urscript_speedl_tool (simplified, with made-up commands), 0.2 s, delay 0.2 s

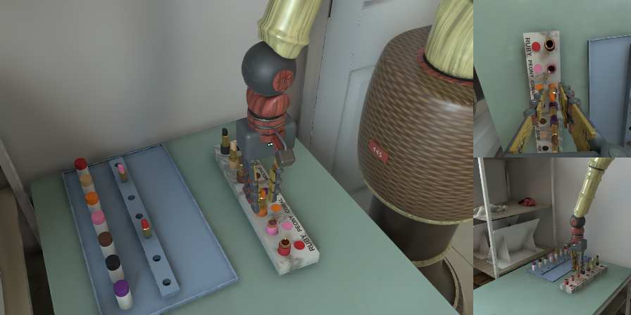R 48 621 583, 0 100 0, -93 0 -37, 28. Base. Camera 1480, 0 67 74, 100 0 0

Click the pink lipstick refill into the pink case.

speedl(in_tool([-0.017, 0.016, -0.126, 0.00, 0.00, 0.00]), a=5)
rq_move(202)
set_base([0.000, 0.000, 0.00])
